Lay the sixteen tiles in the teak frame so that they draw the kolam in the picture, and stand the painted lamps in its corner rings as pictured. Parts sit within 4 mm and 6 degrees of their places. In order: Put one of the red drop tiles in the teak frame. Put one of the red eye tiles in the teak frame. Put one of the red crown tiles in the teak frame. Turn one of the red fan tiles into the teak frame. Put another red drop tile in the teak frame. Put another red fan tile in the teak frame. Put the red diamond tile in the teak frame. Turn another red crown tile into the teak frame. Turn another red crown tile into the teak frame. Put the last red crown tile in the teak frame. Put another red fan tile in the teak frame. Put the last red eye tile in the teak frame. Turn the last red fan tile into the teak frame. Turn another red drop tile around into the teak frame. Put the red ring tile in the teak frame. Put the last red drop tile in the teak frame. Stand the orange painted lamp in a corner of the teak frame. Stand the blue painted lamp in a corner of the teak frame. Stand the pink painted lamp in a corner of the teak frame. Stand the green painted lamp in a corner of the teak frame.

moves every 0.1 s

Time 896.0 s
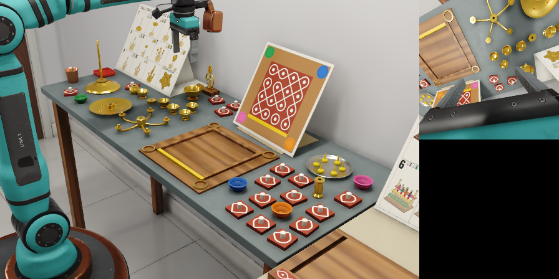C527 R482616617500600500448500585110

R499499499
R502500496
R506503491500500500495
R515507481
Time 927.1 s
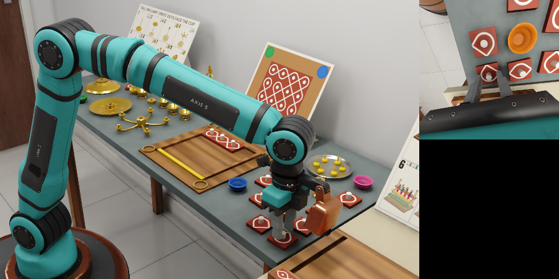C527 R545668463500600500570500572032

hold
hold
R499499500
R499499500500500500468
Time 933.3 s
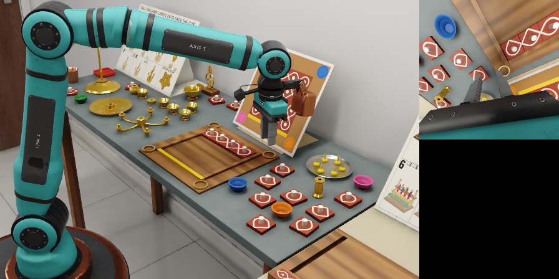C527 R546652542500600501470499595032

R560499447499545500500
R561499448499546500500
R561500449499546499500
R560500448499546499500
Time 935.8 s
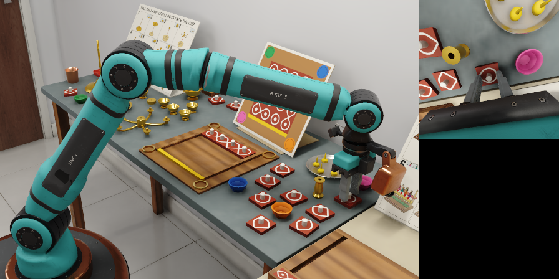C527 R591669502500600500577500563032

hold
R499499500500500500468
hold
hold
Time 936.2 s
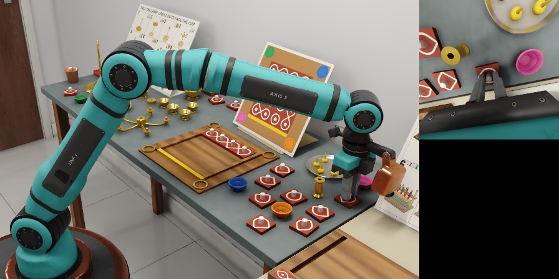C527 R591670502500600500577500563012

hold
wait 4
R499491500
R499481500
R497463501
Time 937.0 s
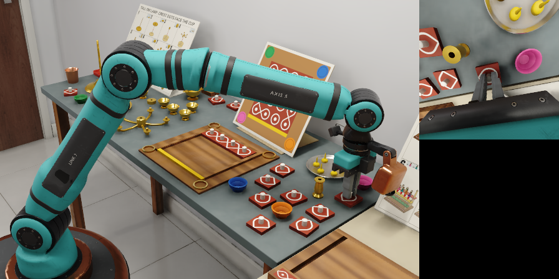C527 R591668502500600500577500563011

R493451503
R482448511
R469454521
R454469533
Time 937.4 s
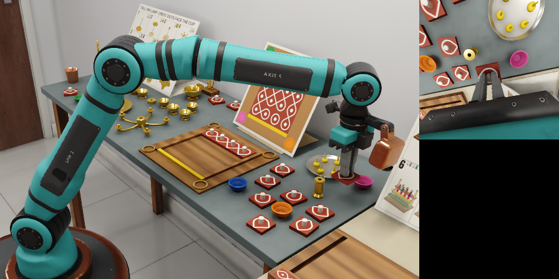C527 R586651505500600500577500563011

R444482541
R439493545
R437496547
R437498548
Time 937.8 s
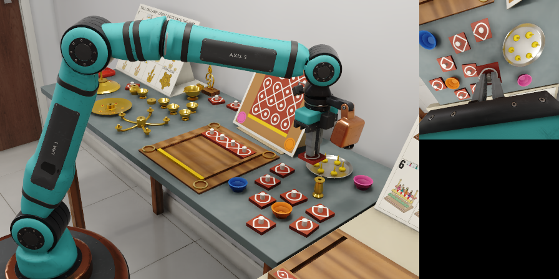C527 R566647520500600500577500563011

R437498548
R437499548
R438498548
R438498549
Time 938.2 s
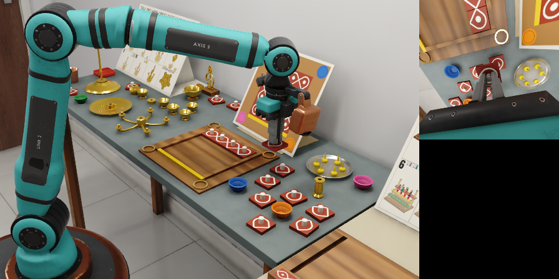C527 R544647537500600500577500563011

R438498549
R439499550
R439499550
R440498551
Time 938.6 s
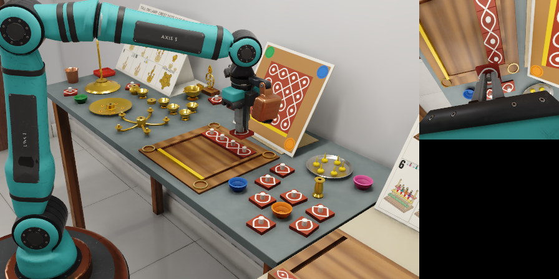C527 R523648554500600500577500563011

R441499552
R443503552
R446509549
R456521540
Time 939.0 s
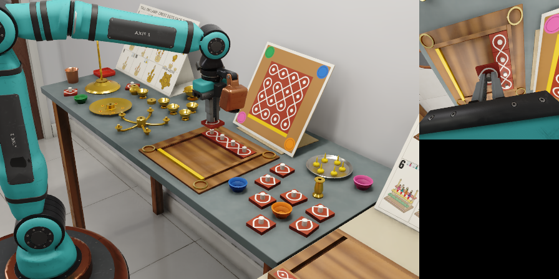C527 R502649571500600499577500563011

R468530529
R483533517
R493529508
R498520502
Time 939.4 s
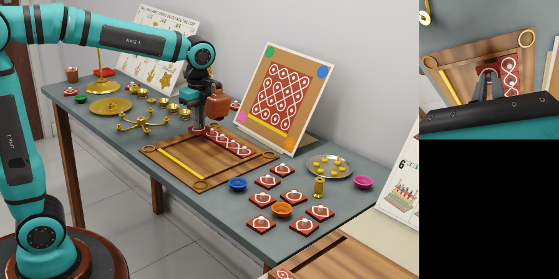C527 R494660579500600500577500563011

R499513500
R499506500
R499503500
hold
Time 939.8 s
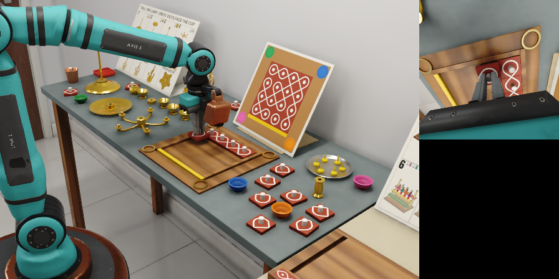C527 R494664579500600500577500563011

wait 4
R499499499
R499500499
hold
hold
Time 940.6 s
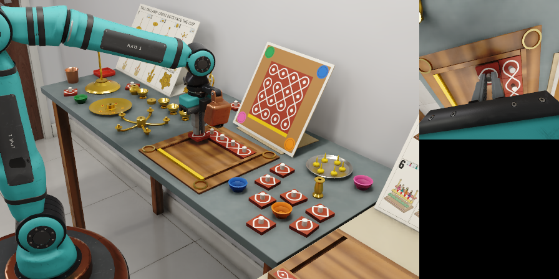C527 R494664579500600500577500563011

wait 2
R499501499
R499503499
R500504500
R500503501
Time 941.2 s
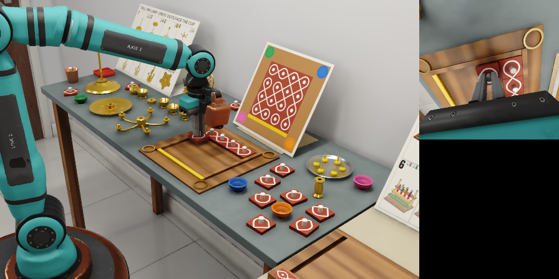C527 R494665579500600500577500563011

R500503501
R499504501
R499505500
R499505500
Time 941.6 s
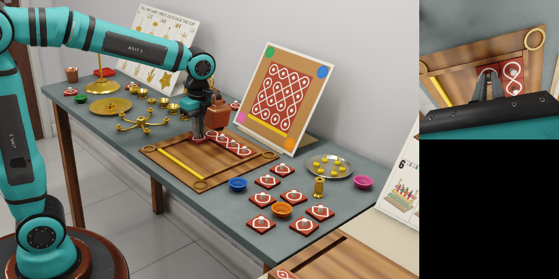C527 R494667579500600500577500563011

hold
hold
hold
R499500500500500500521
hold
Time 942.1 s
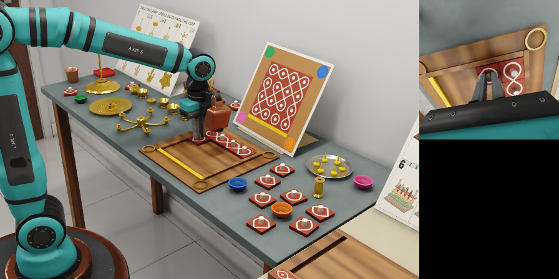C527 R494668579500600500577500563015

hold
hold
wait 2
R500492500
R501484499
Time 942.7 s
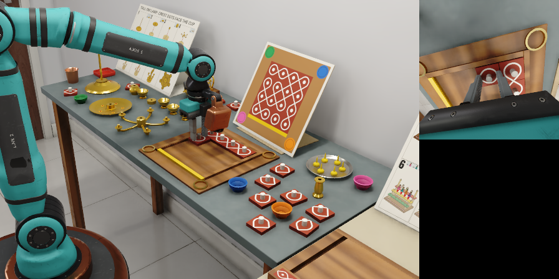C527 R494668579500600500577500563032

R507475494
R517472487500499500500
R533477475
R548484465500499500500
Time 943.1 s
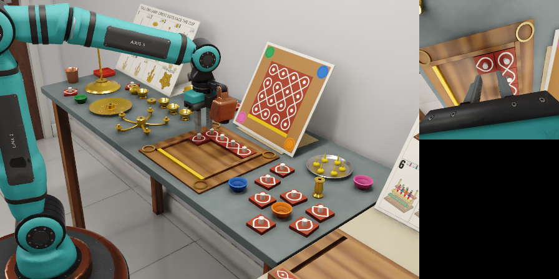C527 R500659576500600500577500564032

R558493457500499500500
R562497454500498499500
R562499453
R562499454499498499500
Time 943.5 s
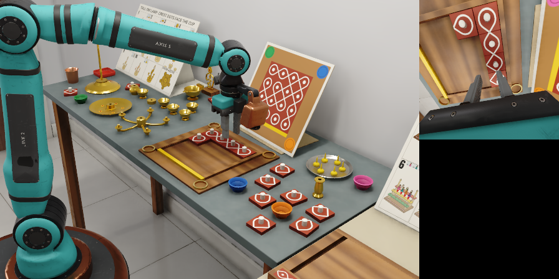C527 R521657561500600501576500565032

R562499454
R561500455
R556502458499499500500
R549504464
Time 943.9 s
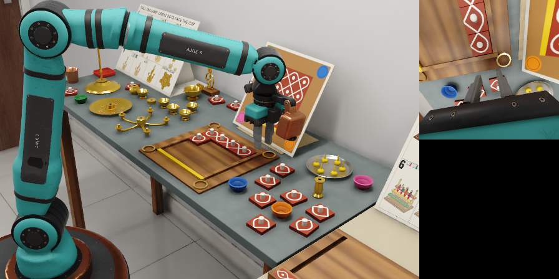C527 R543657545500600501575500566032

R536508473
R524510482
R511511491
R504508497
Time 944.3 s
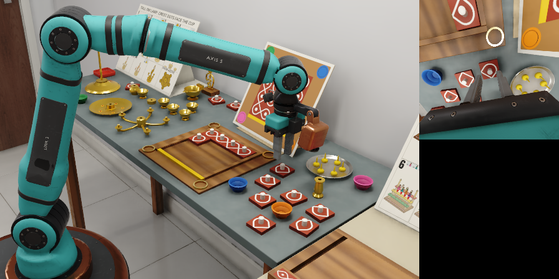C527 R553661537499600500574500567032

R500506500500500499500
R499503501
hold
hold
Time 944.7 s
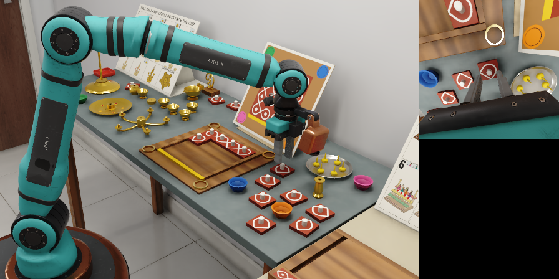C527 R554663537500600500574500567032

R499499500
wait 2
R499502501
R499506501
R499511501
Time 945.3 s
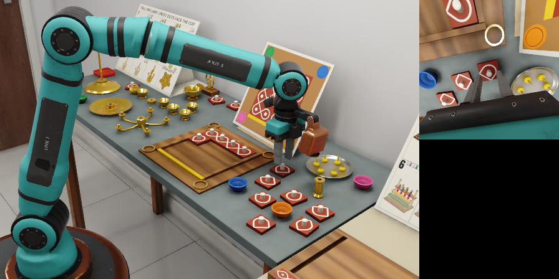C527 R554665537500600500574500567032

R499514500
R499513500
R499509500
R499504501
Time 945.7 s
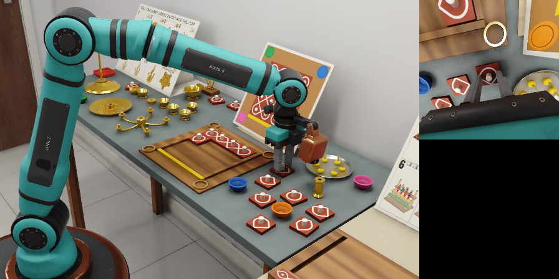C527 R554669537500600500574500567032

hold
hold
R499498500500500500468
hold
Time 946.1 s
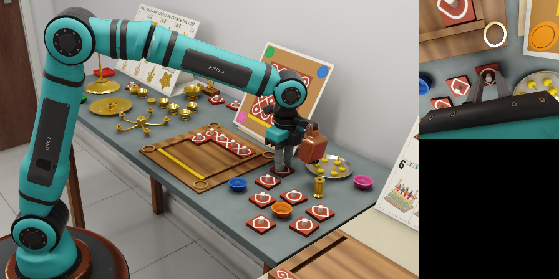C527 R554670537500600500574500567016

hold
hold
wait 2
R499491500
R497482501
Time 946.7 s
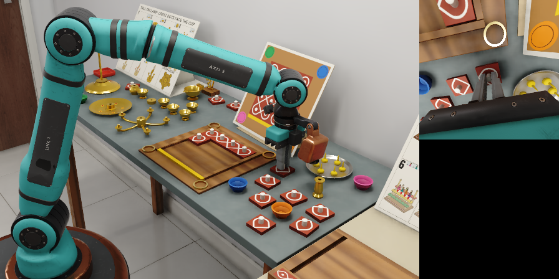C527 R554669537500600500574500567011

R490471505
R480467512
R463471523500501500500
R448480533500502500500
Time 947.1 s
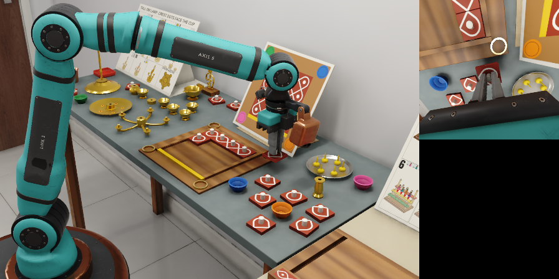C527 R546659542500600500575500566011

R436489540
R432495543500502500500
R432498543
R433500542
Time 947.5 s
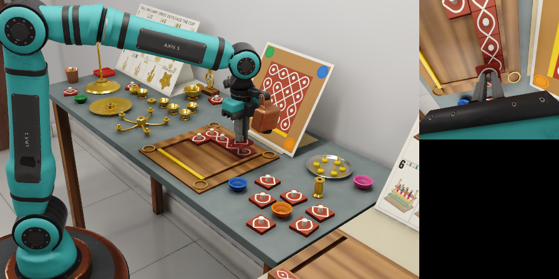C527 R523657557501600499576500565011

R438502539501501501500
R445506534
R459510525
R473514517500501500500
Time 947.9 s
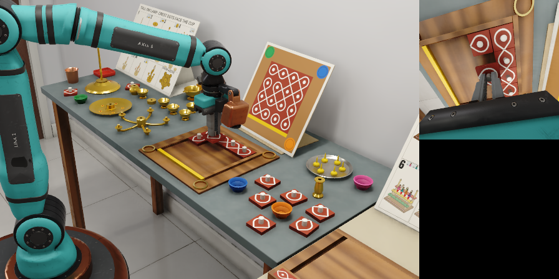C527 R505660568500600500577500564011

R486514509
R494511503
R498506501
R499503500
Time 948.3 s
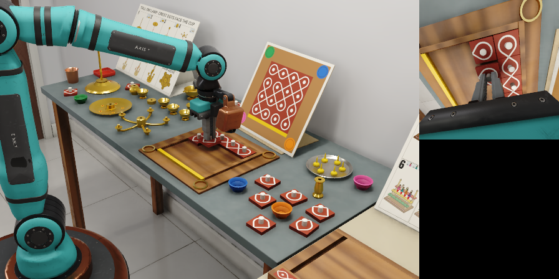C527 R502664569500600500577500563011

R499501500
hold
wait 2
R499501500
R499503500
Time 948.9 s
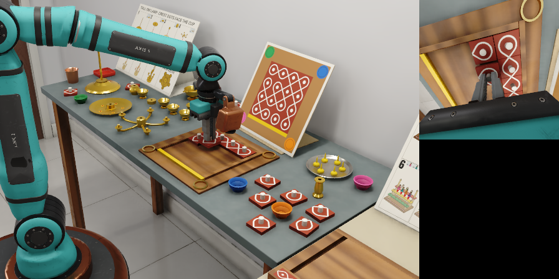C527 R502664569500600500577500563011

R499504500
R499503501
R499503502
R499504502
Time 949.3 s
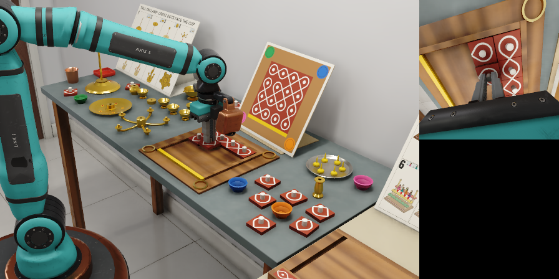C527 R502666570500600500577500563011

R499505501
R499505500
R499503500
hold
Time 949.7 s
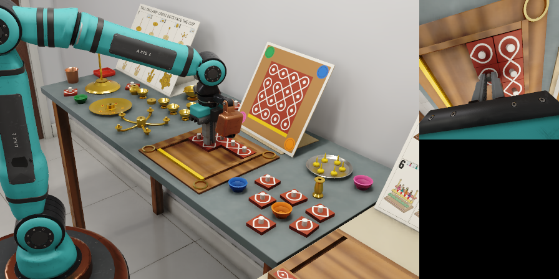C527 R502668570500600500577500563011

hold
R499500500500500500521
hold
hold
hold
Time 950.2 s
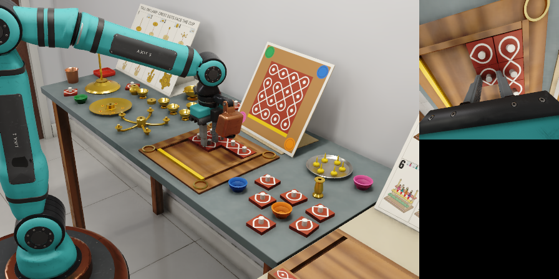C527 R502668570500600500577500563032

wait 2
R499491500
R499482500
R498465501
R494453504500499500500
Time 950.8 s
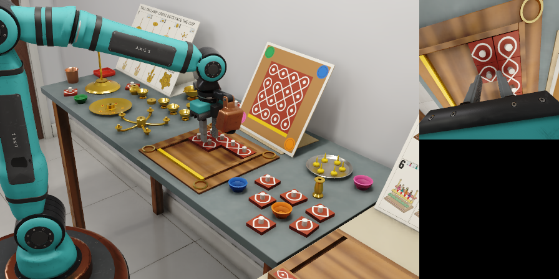C527 R502663570500600500577500563032

R484450512500498500500
R472456522500497500500
R458470534500496500500
R447483543500495500500
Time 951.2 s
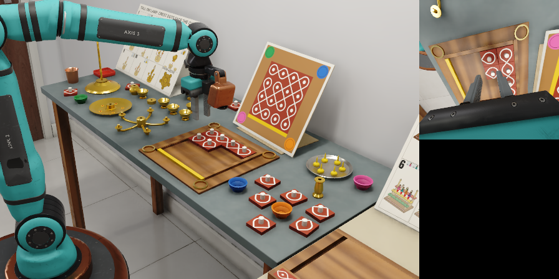C527 R494647576501600500575500566032

R441493548501494501500
R440498549501493501500
R440499549501492501500
R439500550501492500500
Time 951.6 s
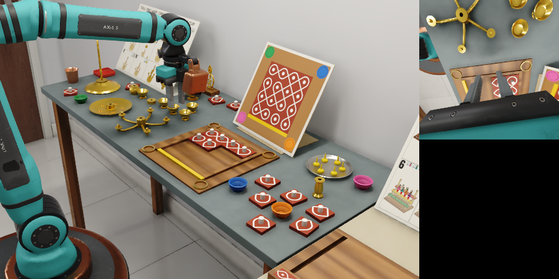C527 R474646593501600499570500572032

R439500550501491500500
R438500550501491501500
R439500549501490501500
R439500549501490501500
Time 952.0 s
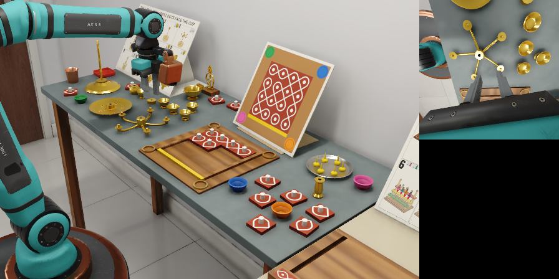C527 R452646611501600500562500579032

R439500549501490501500
R439500550500490501500
R439500550500490501500
R439500550501490501500
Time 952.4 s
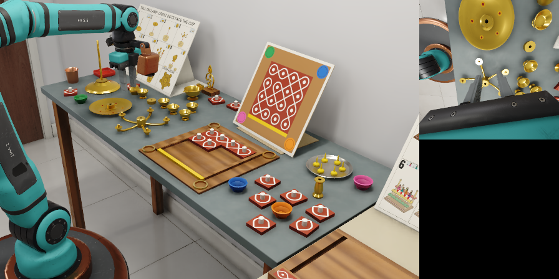C527 R431646628501600499552500586032

R439500549501490501500
R439500549501491501500
R439500550501491501500
R439500550501491502500
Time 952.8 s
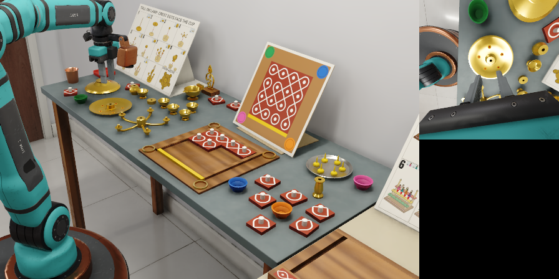C527 R410646645501600499542500591032

R439500550501491502500
R439500550500492501500
R439500550500493501500
R439501549500494501500
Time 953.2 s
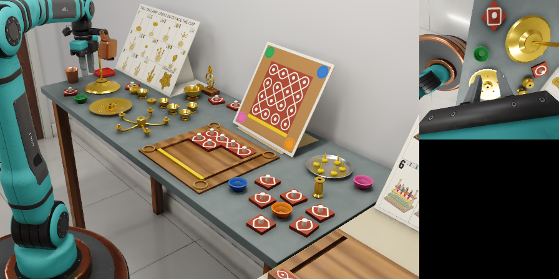C527 R389646662501600499532500595032

R442506547501495501500
R446513544501496501500
R457525535501497501500
R470534524
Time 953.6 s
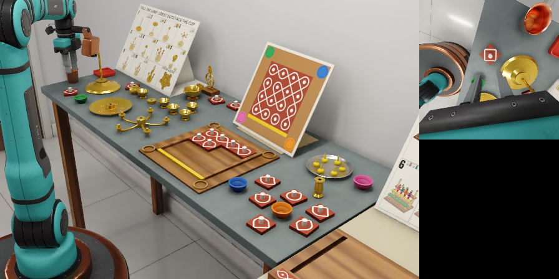C527 R370650678501600499527500596032

R485536512
R494530504
R499521500
R499513499
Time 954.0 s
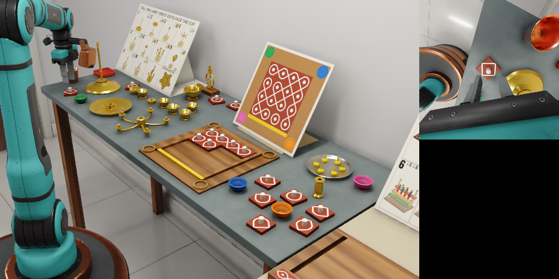C527 R366661681500600500527500596032

R500507499
R499503499
hold
hold
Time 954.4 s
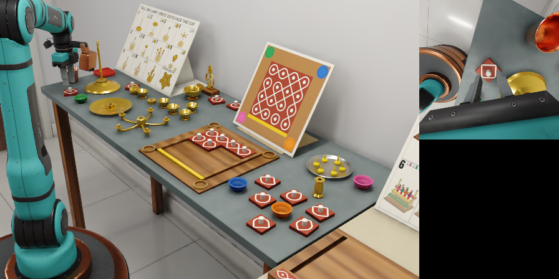C527 R366663681500600500527500596032

R500499499
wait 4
R500498498
hold
hold
R500502498
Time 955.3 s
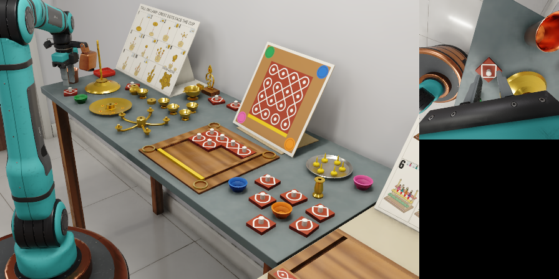C527 R366663681500600500527500596032

R500506498
R500512498
R500514498
R500513498
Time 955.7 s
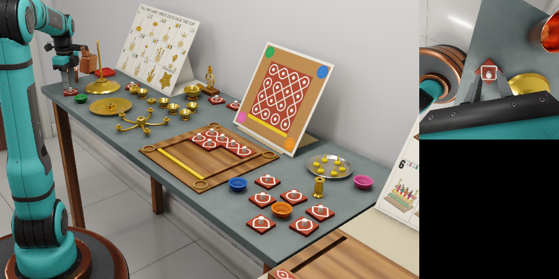C527 R366667680500600500527500596032

R500509498
hold
R500501498
hold
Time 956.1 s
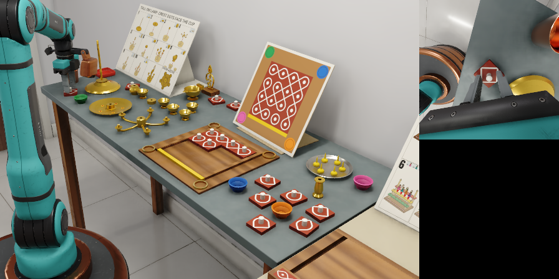C527 R366669680500600500527500596032

R500499499500500500468
hold
hold
hold
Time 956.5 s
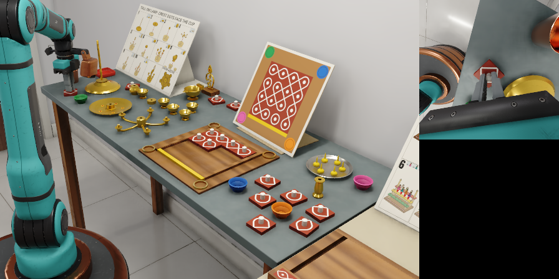C527 R366669680500600500527500596012

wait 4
R500491499
R500481498
R500463498
R503449496500499500500
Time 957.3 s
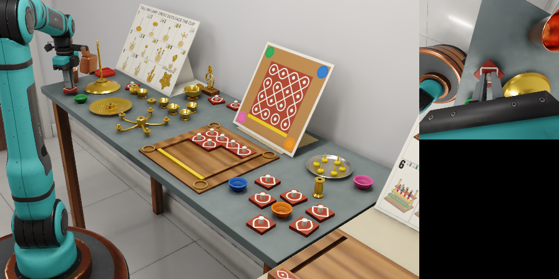C527 R366664680500600500527500596012

R512444488500498500500
R523449479500498500500
R538464466500498500500
R549478457500498500500
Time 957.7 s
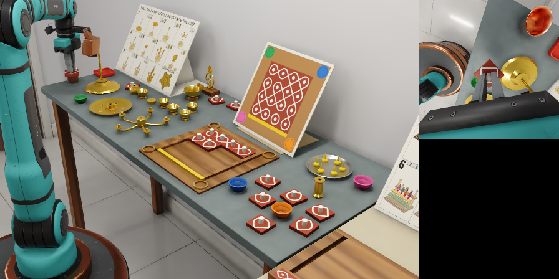C527 R373647674500600500525500597012

R556490450500497500500
R559496448500496499500
R560499448500495499500
R560499448500494499500
